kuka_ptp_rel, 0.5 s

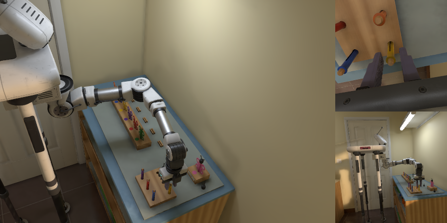R joints 10 99 97 89 82 83 -7, 576 -454 87, 1 0 -100, 100 0 1, 28. Torso joints 620. Base. Camera 155 -1020 1117, 40 64 -66, 88 -46 9

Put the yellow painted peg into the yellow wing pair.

PTP_REL {A1 0.06, A2 -0.18, A3 0.19, A4 -0.03, A5 0.17, A6 -0.19, A7 -0.02}
GRIP(0.4)
